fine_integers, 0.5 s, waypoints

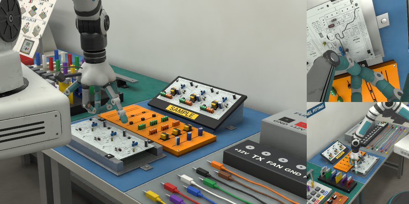R 430 389 43, 4 2 -100, 88 47 4, 0, tips 0 -6 133, 112 -36 129, 6 6 134, -7 6 134, -112 -36 129. Base. Camera -56 -691 488, 50 80 -33, 85 -52 1
42989,38925,4349,16030,26774,556,0,0,-615,13315,11179,-3618,12919,620,611,13396,-721,562,13419,-11206,-3633,12915,0,0,0

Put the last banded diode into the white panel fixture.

40377,38226,4375,17401,25856,571,0,0,-405,13127,11184,-3628,12909,352,408,13195,-553,450,13301,-11192,-3633,12938,3,-2,0
